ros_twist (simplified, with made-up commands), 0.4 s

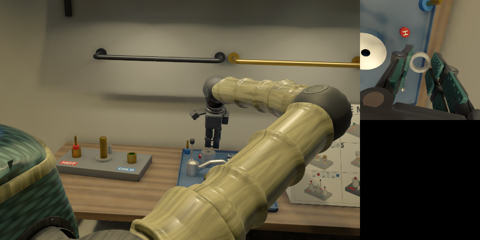R 994 -112 74, 39 10 -91, 91 11 40, 32. Base. Camera -204 -393 536, 90 31 -30, 33 -94 2

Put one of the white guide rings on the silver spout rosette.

twist: {linear: {x: -0.083, y: 0.117, z: 0.074}, angular: {x: -0.02, y: 0.05, z: 0.00}}
gripper: {position: 0.001}
cmd_vel: {linear: {x: 0.000, y: 0.000}, angular: {z: 0.002}}
